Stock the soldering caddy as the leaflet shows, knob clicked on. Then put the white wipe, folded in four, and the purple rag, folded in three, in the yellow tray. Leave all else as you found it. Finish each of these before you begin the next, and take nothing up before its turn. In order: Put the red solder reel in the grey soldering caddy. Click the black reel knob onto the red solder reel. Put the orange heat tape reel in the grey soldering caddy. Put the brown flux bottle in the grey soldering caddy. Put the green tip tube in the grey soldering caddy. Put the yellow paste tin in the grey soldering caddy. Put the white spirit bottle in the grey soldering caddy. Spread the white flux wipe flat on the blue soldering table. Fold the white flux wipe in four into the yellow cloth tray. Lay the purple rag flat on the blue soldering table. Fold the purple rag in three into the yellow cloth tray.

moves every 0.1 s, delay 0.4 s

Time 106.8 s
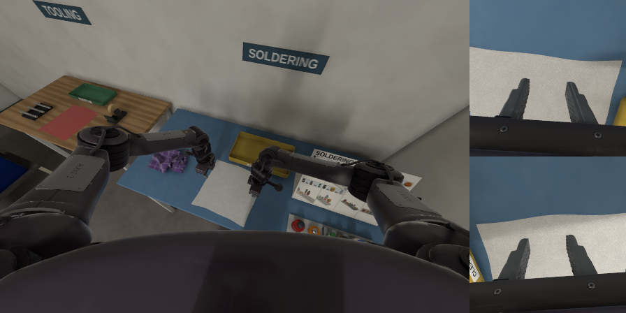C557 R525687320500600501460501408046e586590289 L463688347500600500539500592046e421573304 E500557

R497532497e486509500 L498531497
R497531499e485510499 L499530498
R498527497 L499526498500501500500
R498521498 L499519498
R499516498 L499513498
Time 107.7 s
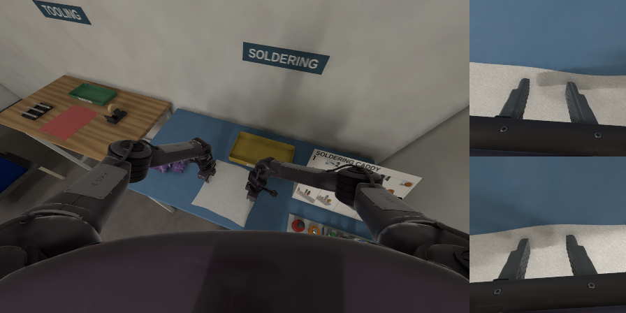C557 R523705319501600500460501408046e578595288 L462705346500600500540500592046e431584301 E500557

R500502499500501500490 L500502498500500500490
R500502499501501500490 L500502498500500500490
R500502499501500500490 L500501498500500500490
R500502499500500500490
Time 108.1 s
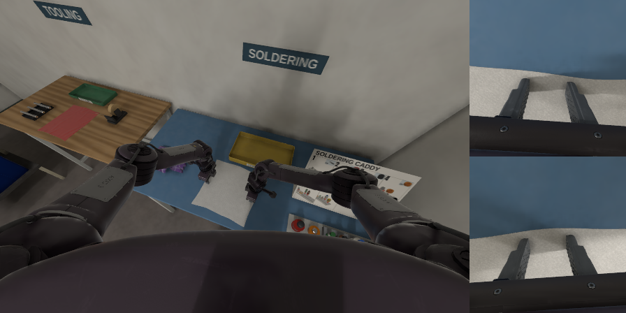C557 R523708320500600501460501408046e577596288 L462708347500600500540500592046e433586301 E500557

R501502500500500500490
R501502500501500500490 L500502498500500499490
R501502500501500500490 L499502498500500500490
R501502499500500500490 L499502498500500500490
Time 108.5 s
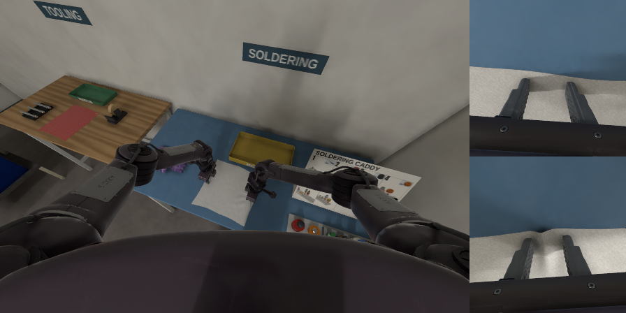C557 R522708320500600501460500409036e577596288 L462707347499600501540500592046e434586301 E500557

R501502499500500499490
R501502499501500499492 L500502498500500500490
R501502499501500500493 L499502498500500500490
L499502498500500500490
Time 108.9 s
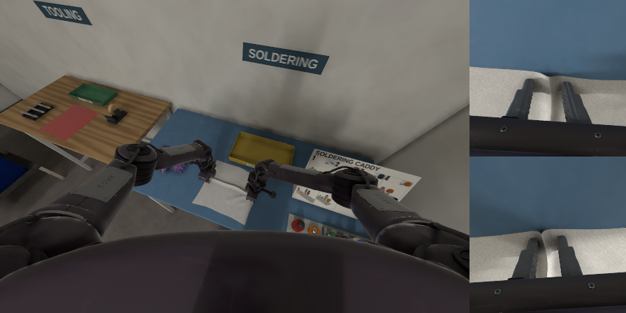C557 R522708320500600501460501409024e577596288 L462707347500600500540500592036e433586301 E500557

hold
hold
L499502498500500500492
L499502498500499500492
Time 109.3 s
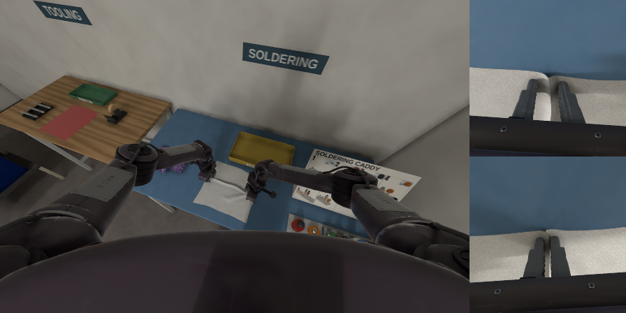C557 R522708320500600501460501409007e577596288 L462707347500600500540500592026e433586301 E500557

L499502498500499500492
hold
hold
L499502498500500500495
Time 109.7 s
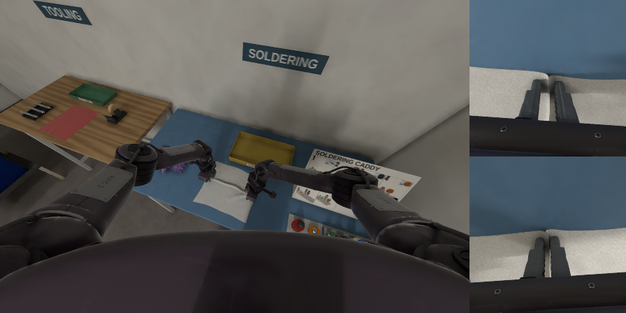C557 R522708320500600501460501409007e577596288 L462707347500600500540500592017e433586301 E500557

hold
hold
hold
hold
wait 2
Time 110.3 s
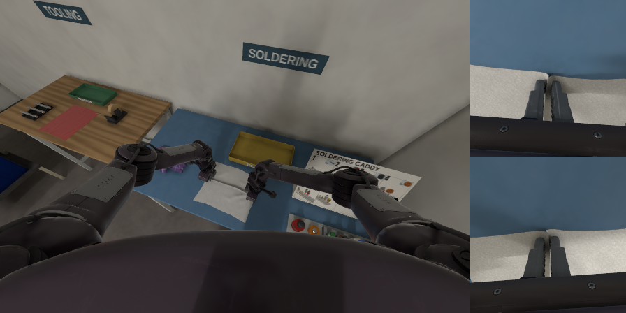C557 R522708320500600501460501409007e577596288 L462707347500600501539500592008e433586301 E500557

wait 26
R501501499 L499500497499500500500
R501500499 L499499497
R501498498 L499498498
R500495499500500500495 L499495498
R498486503501499500500 L497487498501498500500
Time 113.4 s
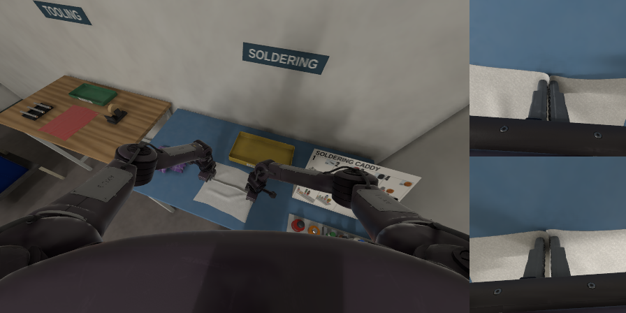C557 R522708320500600501460501409007e577596288 L462707347500600501540499592002e433586301 E500557

R496476507502497501500 L494477499501497499500
R494468511503495502500 L490467500502496498500
R492462513504494502500 L488461500502494498500
R491460514504494502500e507483510 L488459500502493498500e469475500
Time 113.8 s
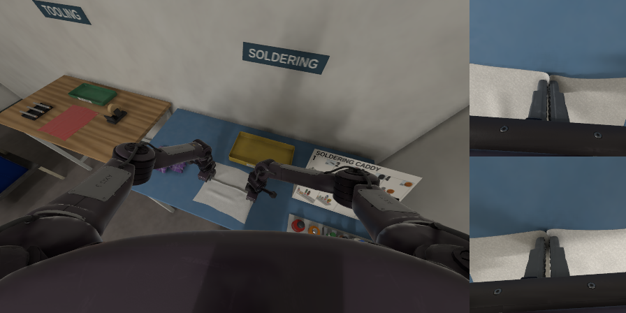C557 R522706320500600501460501408005e578596287 L462706346500600500539500592002e432585301 E500557

R490461515504493503500e505482511 L487460500501493498500
R489464519504491502500 L485462500501490498500
R486469524503489501500 L482466499501487498500
R482477529503486500500 L480477497500484498500
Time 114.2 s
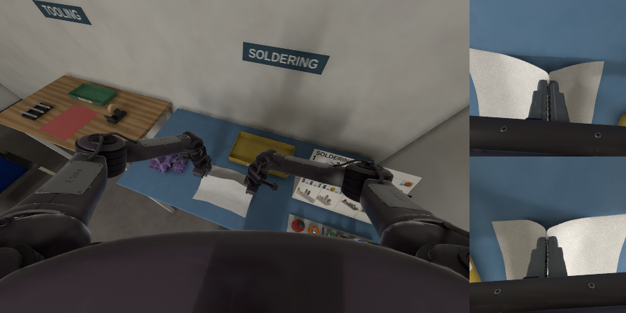C557 R520691325497600506467505406002e582591289 L458691347502600503532497595002e418577302 E500557

R479484533504484499500 L480487497500483498500
R478490535504483499500 L480492496500482498500
R478492536504483499500 L481493496500482498500
R479493535504483499500 L481494496500483498500
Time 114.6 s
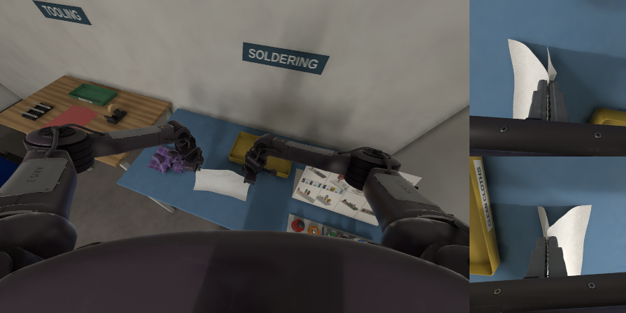C557 R514677335493599511481509402002e583584294 L450676347504600506515494599002e404567299 E500557

R479493535504483499500 L482493497500483498500
R479493535504483499500 L482493496500482498500
R479494533504484500500 L484495494500483498500
R486501521501486499500 L491505488499488500500
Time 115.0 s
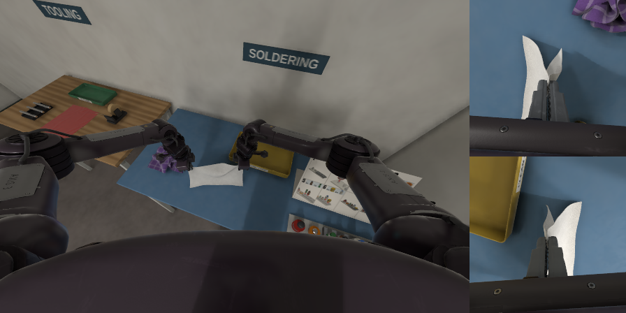C557 R505673351492599514507514401002e571580301 L442673346506600507488494599002e396566293 E500557

R495509506499490497500 L501513482498494502500e503505501
R503515491498495497500 L508518478499498503500e505508502
R510518480499499498500 L510518477501499503500e504509500
R514520475501500499500 L512519475503499504500
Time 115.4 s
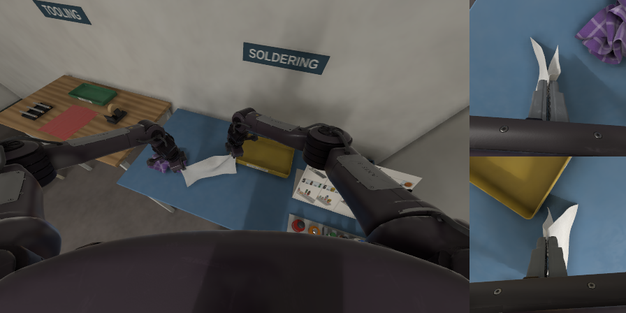C557 R495671366489598516531518407002e555575305 L434671344507599508463495593002e389565287 E500557

R513520473503500500500 L512519476505500504500
R511520473504500501500 L511520476505500504500
R511520474504500502500 L509519476505500504500
R511520475504500501500e521509493 L510519475505500504500
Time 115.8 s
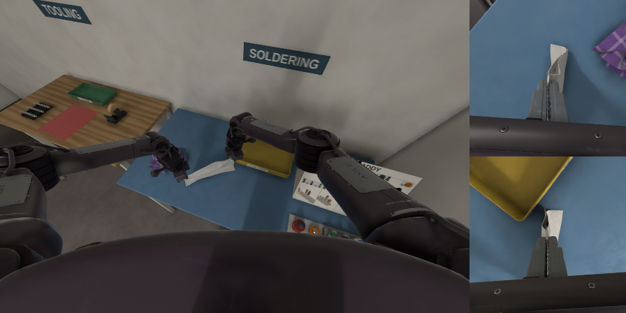C557 R497678362492599513538515409002e549577304 L437679335502600508460493591002e390568286 E500557

R511520475504500501500 L511520476505500504500
R511520475504500501500 L511520476505500504500
R513521474504500501500 L511519476506500504500
R512519475506500502500 L511517475507500504500e510514500
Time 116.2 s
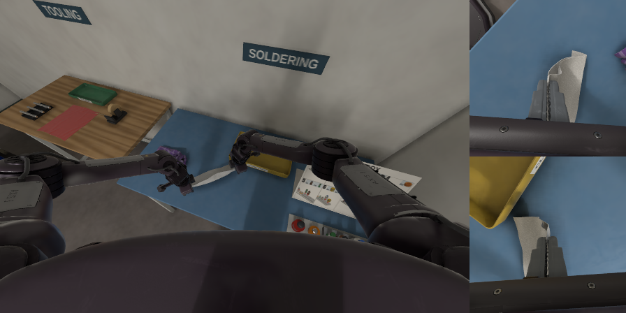C557 R501687351491598519538521410002e562583302 L441688325496599516460484590002e390573285 E500557

R511517475507500503500 L511515476508500504500e511513501
R511514477508500503500 L511513477509500504500
R510511479510500504500 L510511478510500505500
R509509480511500505500 L509509480510500505500
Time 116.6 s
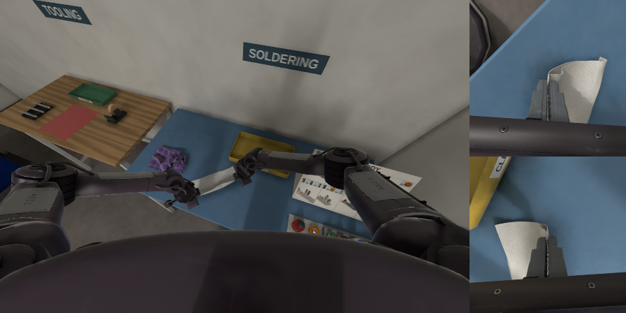C557 R506697341490596525538527411002e570587298 L446697314490597524461474589002e393580283 E500557

R508507481510500504500 L508506482509500504500
R505503488506500503500 L505503489506500502500
hold
hold
